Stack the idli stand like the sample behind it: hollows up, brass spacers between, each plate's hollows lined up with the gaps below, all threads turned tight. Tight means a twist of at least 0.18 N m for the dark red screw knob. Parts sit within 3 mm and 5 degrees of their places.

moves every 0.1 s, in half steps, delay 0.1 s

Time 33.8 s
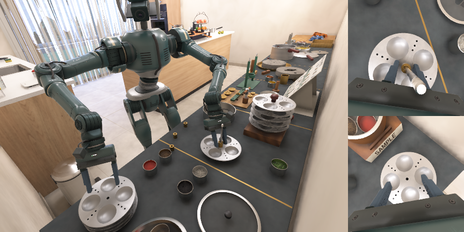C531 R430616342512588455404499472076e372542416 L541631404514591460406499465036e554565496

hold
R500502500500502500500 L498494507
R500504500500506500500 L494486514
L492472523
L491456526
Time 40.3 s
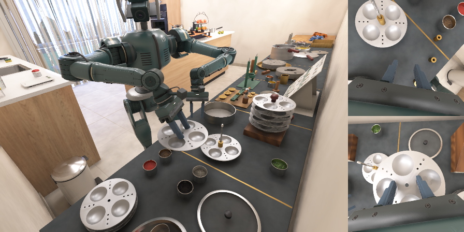C531 R501592378543588481461499408052e404534407 L518616441494591458401499511042e572559519

R595498557500466500500e584500502
R595498557499468498500
R593500558499468498500
R593500558500466500500
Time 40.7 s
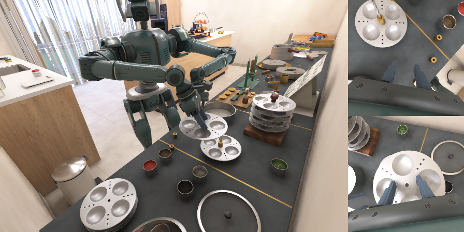C531 R522592391547588493485500401052e421535408 L517616441494591458401499511042e572559519

R590500556500468500500
R579504547500472500500
R562514538500478500500
R536524523499488498500
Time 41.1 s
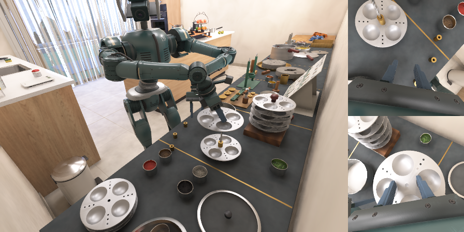C531 R540593402546589504508500400052e439539413 L518616441494591458401499511042e572559519

R513532509499496498500
R502526499
R499520498
hold
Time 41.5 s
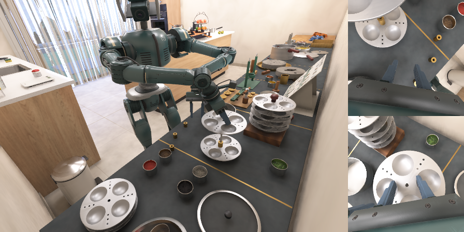C531 R543599404547588505511500401052e444542415 L517616441494591458401499511042e572559519

hold
hold
hold
R497504503
R495510506
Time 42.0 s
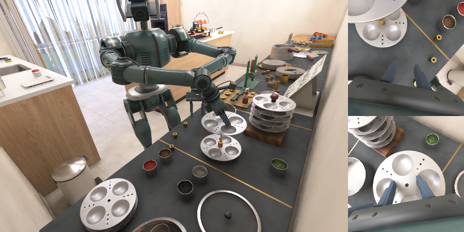C531 R543600404547588505511500401052e444543415 L517616441494591458401499511042e572559519

R497516503498498501500
R499518502
R501520502500500500500
R501520502
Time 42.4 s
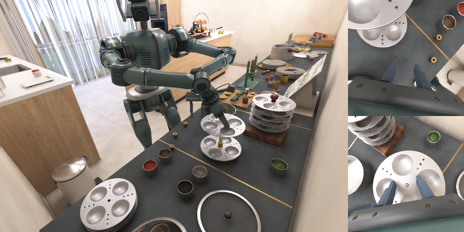C531 R543603404546588505512499401052e444544415 L517616441494591458401499511042e572559519

R500518500
R500516500
R500512500
hold
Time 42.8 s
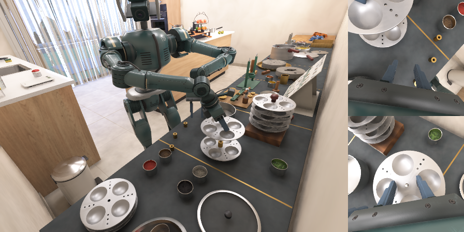C531 R543607404547588505512499401052e444547415 L517616441494591458401499511042e572559519

hold
hold
R500504500
R500510500
R498522501
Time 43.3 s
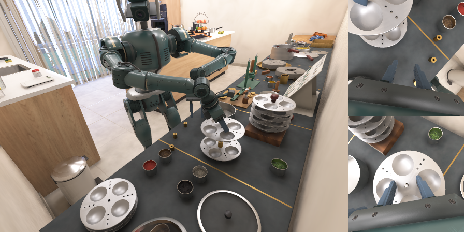C531 R543608404547588505512499401052e444547415 L517616441494591458401499511042e572559519

R499534498
R499548498
R500556500
R498556501
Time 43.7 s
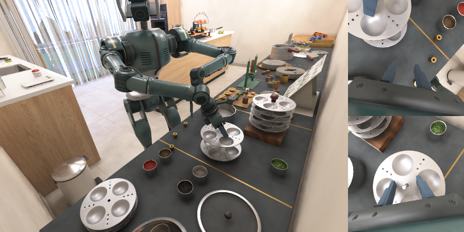C531 R543617404546588505512499401052e445551416 L517616441494591458401499511042e572559519

R501550502
R500538500
R500524500
hold
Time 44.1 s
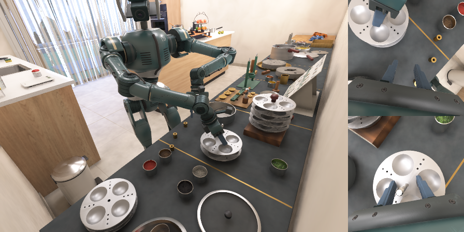C531 R542626404546588505512499401052e446557418 L518616441494591458401499511042e572559519

R500502500500500500512
hold
hold
hold
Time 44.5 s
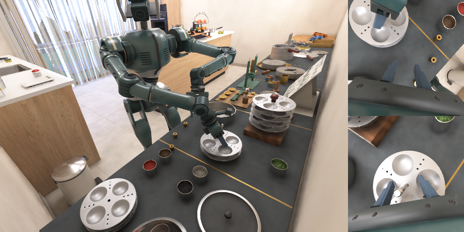C531 R542627404546588505512499401064e447558418 L517616441494591458401499511042e572559519

hold
hold
R500490500 L493508511500506500500
R498478501 L484516524499512498500
R494454500 L472530544499520498500
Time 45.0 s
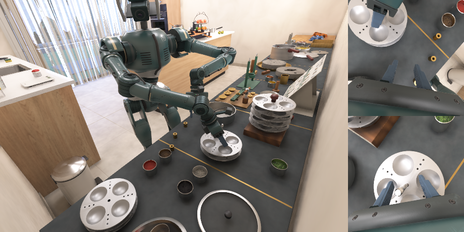C531 R542626404546588505512499401064e446558418 L516617442493591458401499514042e572559519

R489434497 L460540560500526500500e508516527
R480414498e470444478 L454546568501528502500e506518525
R474404495 L456544568500528500500
R465416490500508500500 L466534552500524500500
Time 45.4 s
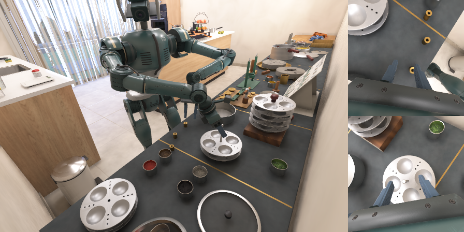C531 R539610404547588504512499401064e442549414 L508625455486590460405499532042e573563524

R457442484500516500512 L479522534500516500500
R450470471502526499500 L490510516
R443492463502532501500 L495504506
R440502460501536502500
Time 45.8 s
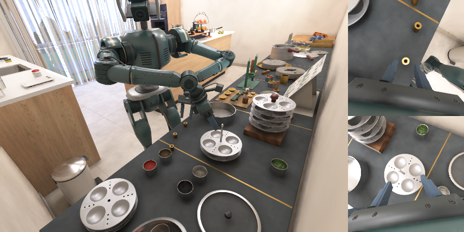C531 R530600399547588498497499400076e432540410 L504629461482590461409500541042e573566527

R442504461500538500500
R440504462500538500500
R438504460500538500500
R438504460500538500500
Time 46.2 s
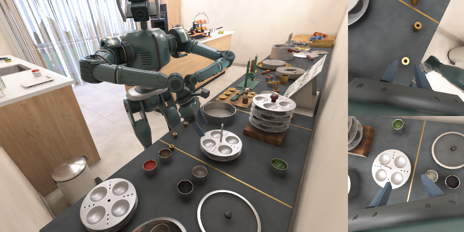C531 R517600391545588485470499405076e420537408 L504629461482590461409499541042e573566527

R440504460501538502500
R440504460501538502500e460488500
R438504460500538500500e465486500
R436504463500538500500
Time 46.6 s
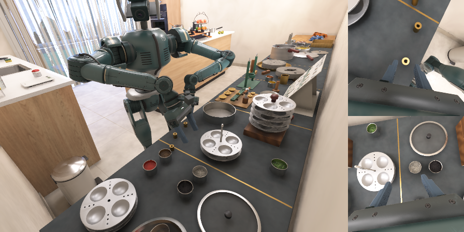C531 R504601382539588473444499417076e411535407 L504629461482590461409499541042e573566527

R436504463500538500500
R438504462500538500500
R438504460501538502500
R436504461501536502500
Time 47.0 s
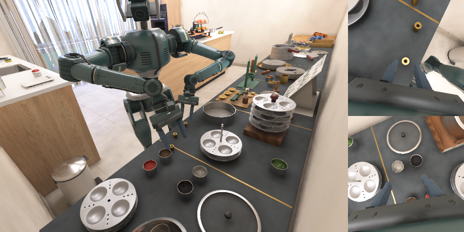C531 R492602375532588464426499433076e403534407 L504629461482590461409499541042e573566527

R436504461500536500500
R436504463500538500500
R436504463500538500500
R436504463500538500500e478498504
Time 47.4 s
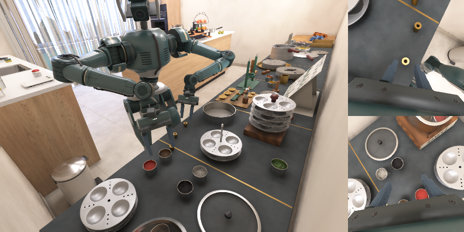C531 R476602366519588456409500459076e396535408 L504629461482590461409500541042e573566527

R437504465501538502500e483492505
R437502465501538502500
R437502465500538500500
R442502467500534500500
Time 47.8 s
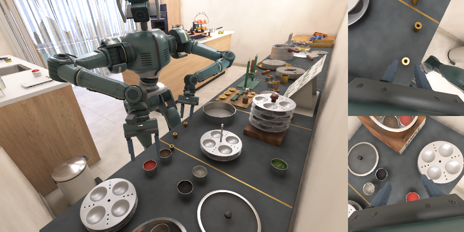C531 R463603358506588453401499487076e392535409 L504629461482590461409500541042e573566527

R451504475500528500500
R468502483500520500500
R479500487500512500500
hold
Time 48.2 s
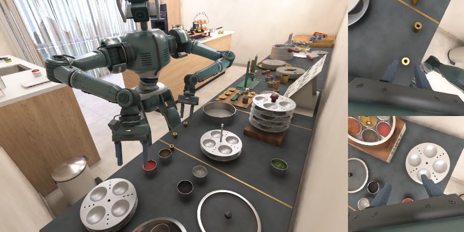C531 R453604353497588453400500505076e389535410 L504629461482590461409500541042e573566527

R498500499
R500500500
hold
L499502496
L493518485500502500500
L489534476
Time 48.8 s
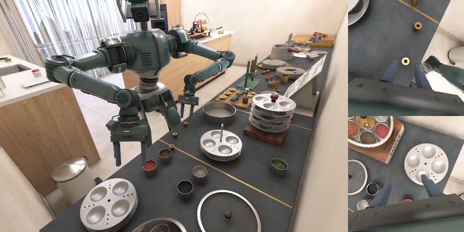C531 R453603352497588453400500506076e389536410 L504630461482590461409500541042e573566526

L492540481e485516484
L498536492
L500528500
L500520500
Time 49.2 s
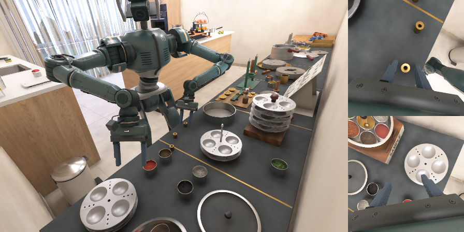C531 R453603352497588453400500506076e389535410 L502637457482590461409499542042e570570523

hold
hold
L501500502500500500460
L501500502500500500460
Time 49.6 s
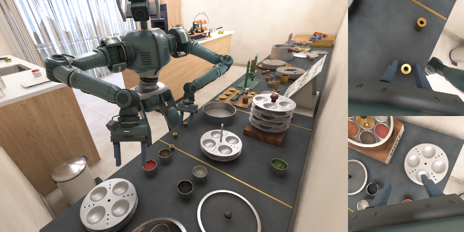C531 R453604352497588453400500506076e389535410 L502640457482590461409499542042e570571523

L500500500500500500460
L500498500500500500467
hold
hold
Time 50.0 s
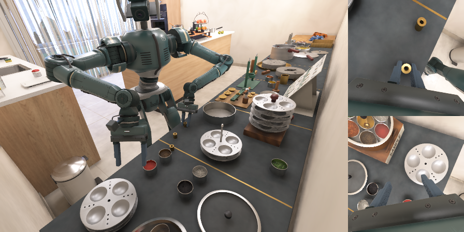C531 R453603352497588453400500506076e389535410 L502640457482590462409499542021e570571524

hold
hold
L500482500
L501464498
L506446492500496500500
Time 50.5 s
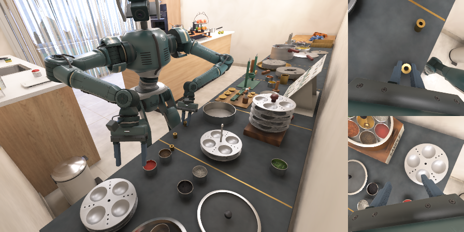C531 R453603352497588453400500506076e389535410 L503637457482590461409500542021e570571524

L512436484500490500500
L525428465500482500500e508460485
L537426449500472500500e506456477
L544430439500468500500
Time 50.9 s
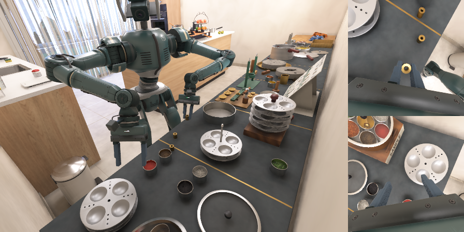C531 R453603352497588453400500506076e389535410 L506623452485590460406499533021e572564522

L547436436500466500500
L552442432500466500500
L557450426500466500500
L558460422500466500500
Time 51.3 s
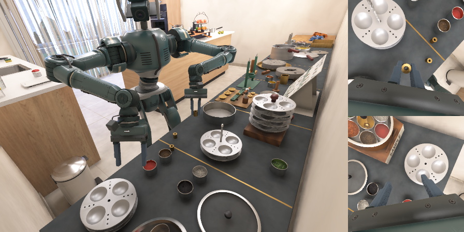C531 R453603352497588453400500506076e389535410 L516611440494590458401499511021e572557517

L561464419499466498500
L561466419499466498500e479476458
L562468421498466499500e477476459
L554472429498470501500
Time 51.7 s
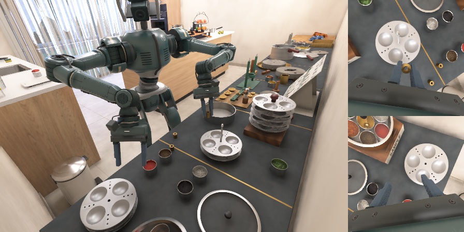C531 R453604352497588453400500506076e389535410 L530602421506591458402499483021e568553508

L545476440500476500500
L531482459499482498500
L518490476499488498500
L509496489
